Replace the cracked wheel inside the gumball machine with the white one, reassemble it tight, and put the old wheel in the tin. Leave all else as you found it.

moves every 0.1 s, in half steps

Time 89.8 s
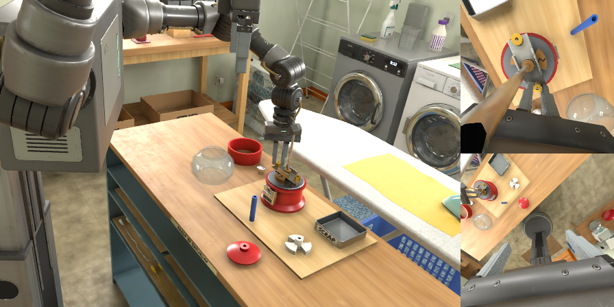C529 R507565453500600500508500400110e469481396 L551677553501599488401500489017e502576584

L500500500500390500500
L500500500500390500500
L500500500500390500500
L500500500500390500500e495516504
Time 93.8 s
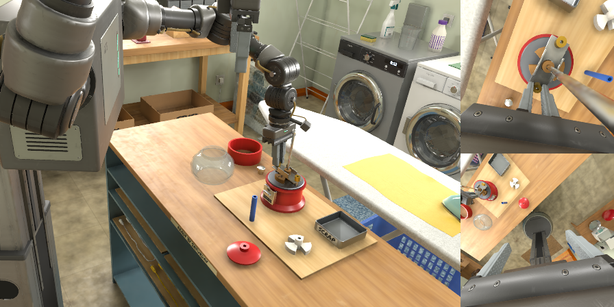C529 R507565453500600500508500400110e470481395 L551677553510599493440501420016e499580588

L500500500498404501510
L500500500498480501505e500498500
L500500500500562500500
L499500498500602500500
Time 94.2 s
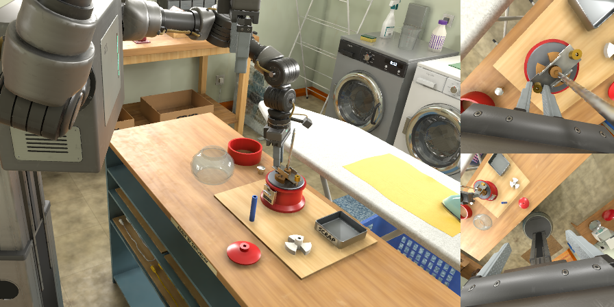C529 R507565453500600500508500400110e469481396 L551677553511599495454500411021e499581588

L500500500500610500500
L500500500500610500500e511474486
L500500500500612500500
L499500498500612500500
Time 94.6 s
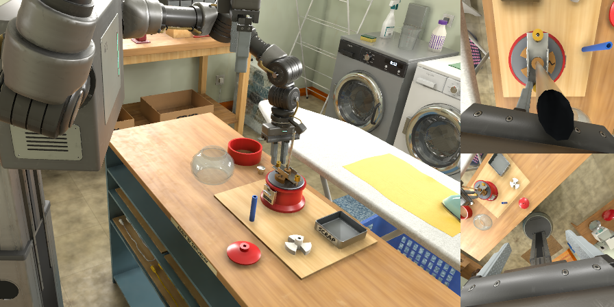C529 R507565453500600500508500400110e470481396 L551677553503599489404500473021e501576585

L499500498500594500491
L502498499500520500500
L500498500500438500500
L498500501500398500500e477518529
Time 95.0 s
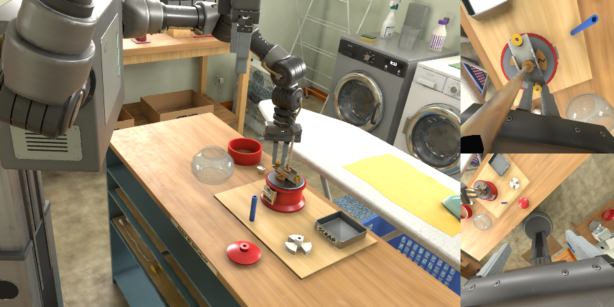C529 R507565452500600500508500400110e470481395 L551677553501599488401500490017e502576584

L498500501500388500500
L498500501500388500500
L498500501500390500500e489518512
L498500501500390500500
